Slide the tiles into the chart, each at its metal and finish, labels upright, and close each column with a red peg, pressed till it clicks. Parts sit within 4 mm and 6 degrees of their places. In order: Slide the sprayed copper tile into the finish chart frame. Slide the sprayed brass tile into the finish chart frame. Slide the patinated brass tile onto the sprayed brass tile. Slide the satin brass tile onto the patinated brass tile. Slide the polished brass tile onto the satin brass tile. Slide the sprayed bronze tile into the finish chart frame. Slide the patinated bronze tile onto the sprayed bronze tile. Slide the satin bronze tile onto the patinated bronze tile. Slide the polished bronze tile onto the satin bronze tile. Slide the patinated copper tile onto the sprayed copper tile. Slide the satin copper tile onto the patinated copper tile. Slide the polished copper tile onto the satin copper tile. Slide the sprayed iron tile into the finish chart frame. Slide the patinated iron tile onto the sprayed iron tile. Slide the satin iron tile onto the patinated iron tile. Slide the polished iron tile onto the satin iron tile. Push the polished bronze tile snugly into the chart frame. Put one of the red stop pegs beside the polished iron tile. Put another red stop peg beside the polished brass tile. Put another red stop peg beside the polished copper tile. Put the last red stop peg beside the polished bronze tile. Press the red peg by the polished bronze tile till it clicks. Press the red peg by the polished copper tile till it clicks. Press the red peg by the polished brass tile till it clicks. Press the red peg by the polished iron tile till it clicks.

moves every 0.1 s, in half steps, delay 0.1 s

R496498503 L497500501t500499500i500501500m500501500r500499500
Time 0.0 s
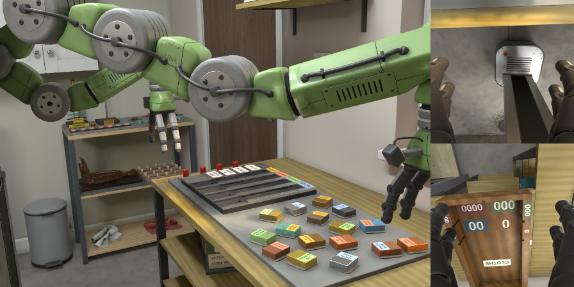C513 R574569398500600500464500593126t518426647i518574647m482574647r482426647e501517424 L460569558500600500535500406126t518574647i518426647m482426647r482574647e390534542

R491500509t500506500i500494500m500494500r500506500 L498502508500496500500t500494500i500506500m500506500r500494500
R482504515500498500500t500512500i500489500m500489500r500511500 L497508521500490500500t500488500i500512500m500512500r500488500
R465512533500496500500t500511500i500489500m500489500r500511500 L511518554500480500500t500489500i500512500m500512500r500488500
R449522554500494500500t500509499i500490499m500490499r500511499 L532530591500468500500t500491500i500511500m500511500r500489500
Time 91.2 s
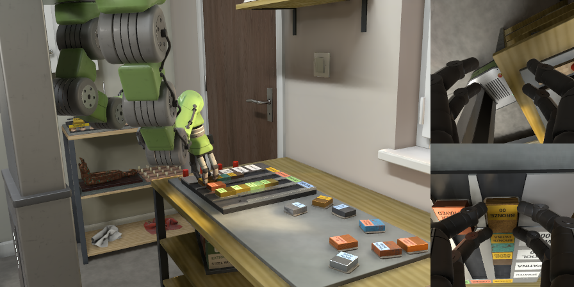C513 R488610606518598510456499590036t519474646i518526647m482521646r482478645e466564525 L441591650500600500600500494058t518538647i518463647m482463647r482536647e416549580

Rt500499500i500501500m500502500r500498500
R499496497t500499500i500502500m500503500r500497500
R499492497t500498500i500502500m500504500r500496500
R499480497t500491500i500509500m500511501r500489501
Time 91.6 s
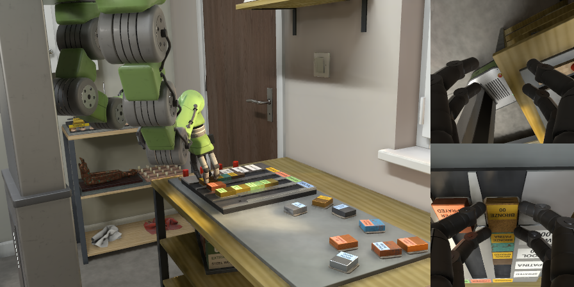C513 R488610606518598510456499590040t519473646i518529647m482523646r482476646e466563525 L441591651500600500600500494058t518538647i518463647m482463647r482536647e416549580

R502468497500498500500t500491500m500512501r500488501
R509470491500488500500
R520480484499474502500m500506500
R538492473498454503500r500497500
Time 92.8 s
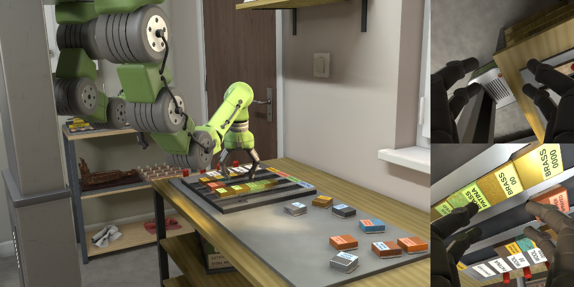C513 R516604590498599513400499494057t519464646i518537647m482537646r482463646e480564517 L441591650500600500600500494058t518538647i518463647m482463647r482536647e416549580

R573498456497412498500
R572498458496412495500
R572496458496410495500
R570498457497410494500
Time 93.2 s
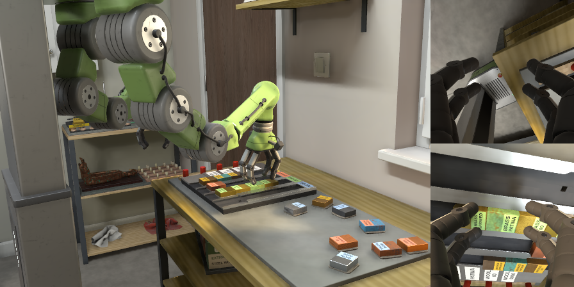C513 R531604581493599507423499436057t519464646i518537647m482537646r482463646e489560517 L441591650500600500600500494058t518538647i518463647m482463647r482536647e416549580

R570498457498410495500
R568500456498412495500
R571496455499412493500
R571498455501412494500
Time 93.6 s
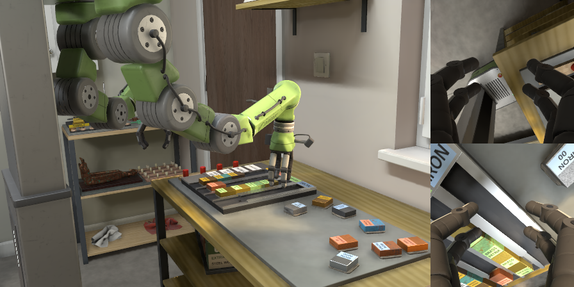C513 R546604572493600501476499403057t519464646i518537647m482537646r482463646e496554517 L441591651500600500600500494058t518538647i518463647m482463647r482536647e416549580

R570498457501410494500
R570498457501410494500
R568498456503414495500
R564498460503422495500
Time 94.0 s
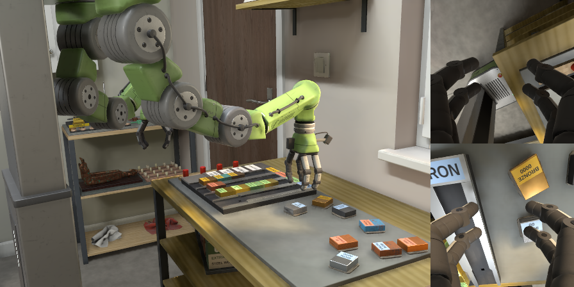C513 R561604563497600498539500408057t519464646i518537647m482537646r482463646e503550515 L441591650500600500600500494058t518538647i518463647m482463647r482536647e416549580

R552502465503432495500
R534512476502452497500
R520522484501472498500
R508522493500488500500
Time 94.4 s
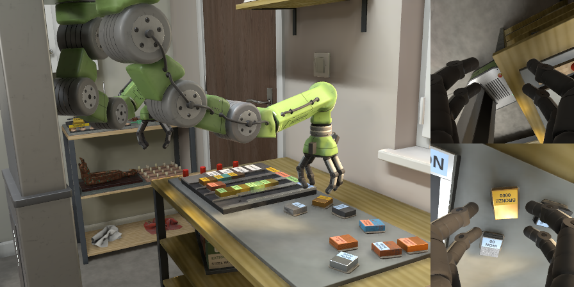C513 R571606557499600499574500432057t519464646i518537647m482537646r482463646e508547513 L441590650500600500600500494058t518538647i518463647m482463647r482536647e416549580

R502514497
R499506497501500498500
hold
hold
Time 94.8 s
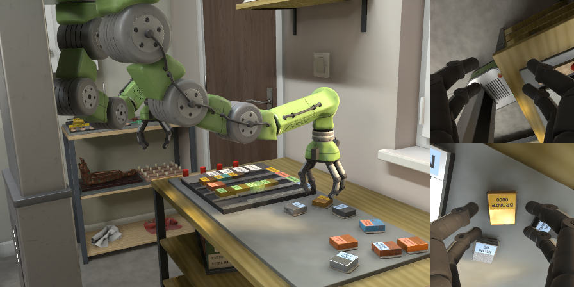C513 R572609557500600500576500435057t519464646i518537647m482537646r482463646e509547512 L441591650500600500600500494058t518538647i518463647m482463647r482536647e416549580

hold
R502506501t500503500i500497500m500497500r500503500
R505516503t500505500i500495500m500495500r500505500
R503526502i500495500
R502530501t500505500i500495500m500495500r500505500
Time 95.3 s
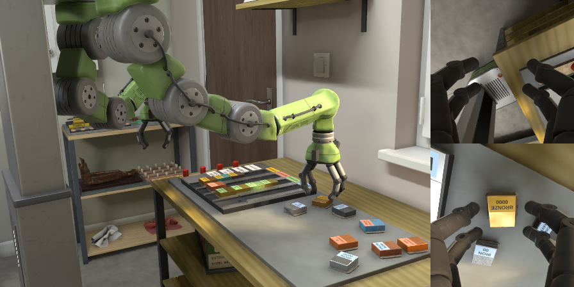C513 R573611557500600499576500435051t519467647i518534647m482534646r482466647e510547513 L441590650500600500600500494058t518538647i518463647m482463647r482536647e416549580

R498522499t500505500i500495500m500495500r500505500
R499510497t500505500i500495500m500495500r500505500
R499500497t500505500i500495500m500495500r500505500
Rt500505500i500495500m500495500r500505500
